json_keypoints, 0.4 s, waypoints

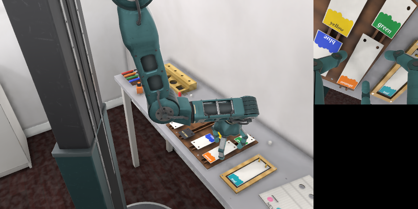R 366 102 34, 5 2 -100, 54 -84 1, 84, tips 0 -50 153, 44 25 152, -43 25 152. Base. Camera 151 -603 752, -5 81 -58, 100 2 -5
{"arm": {"points": [360.3, 99.7, 154.1, 338.5, 145.6, 33.7, 394.0, 58.1, 34.9], "thumb": [0.0, -50.1, 152.6], "index": [43.5, 25.1, 152.3], "middle": [-43.2, 25.0, 152.5]}, "base": [0.0, 0.0, 0.000]}

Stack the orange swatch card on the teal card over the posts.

{"arm": {"points": [367.2, 101.4, 137.8, 339.8, 145.7, 18.0, 395.2, 58.3, 17.7], "thumb": [0.0, -49.7, 152.7], "index": [43.4, 25.2, 152.4], "middle": [-43.2, 25.0, 152.4]}, "base": [0.5, 0.0, -0.001]}
